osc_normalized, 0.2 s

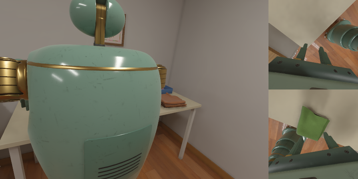R 454 -181 148, 10 -3 -99, 59 -80 8, 69. L 455 269 185, 1 0 -100, -87 -50 -1, 40. Base. Camera -394 134 564, 80 -51 -31, -50 -86 11

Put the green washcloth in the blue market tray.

[-0.066, 0.005, -0.039, -0.040, -0.132, 0.119, -0.29, 0.000, 0.000, 0.000, 0.000, 0.000, 0.000, 0.27, 0.000, 0.000, 0.000]
